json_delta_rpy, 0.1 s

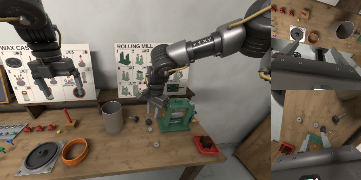R 505 -132 134, 0 0 -100, 78 63 0, 34. L 486 227 293, 0 0 -100, 0 -100 0, 110. Base. Camera 139 -9 498, 85 -8 -52, -10 -100 0

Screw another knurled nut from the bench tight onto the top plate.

{"right": {"position": {"x": -0.6, "y": 1.0, "z": -15.3}, "rotation": {"roll": 0.0, "pitch": 0.1, "yaw": 10.7}}}
